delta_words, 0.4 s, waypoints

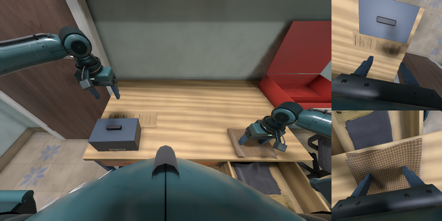R 394 501 247, 0 100 1, -100 0 -1, 85. L -239 322 363, 0 99 10, -100 0 0, 73. Base. Head 0 49. Camera 1297, 0 75 66, 100 0 0

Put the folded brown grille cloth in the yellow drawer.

R right 20 down 5 near 25 tipaway 0 open 1 L right 0 cw 1 B500500500 E504497
